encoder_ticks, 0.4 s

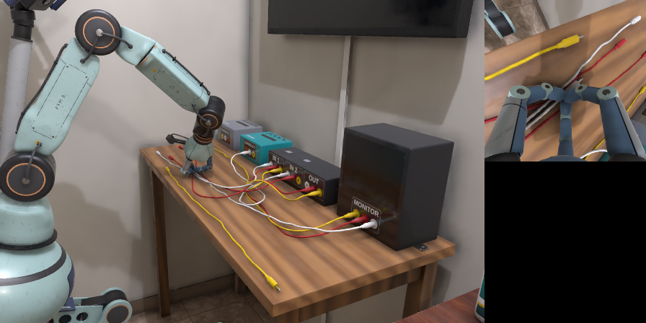R joints 4 11 109 39 61 -65, 435 104 7, -7 54 -84, 81 52 26, 1, tips 0 -10 132, 5 3 129, -8 6 132. Torso joints 24. Base. Camera 45 -1046 436, 42 85 -31, 90 -44 1
2095,2172,3284,2490,2736,1313,1,0,-10,132,5,3,129,-8,6,132,24,0,0,2048

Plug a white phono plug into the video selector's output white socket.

2128,2120,3242,2473,2809,1379,1,0,4,123,-9,-6,118,9,-5,117,24,0,0,2048
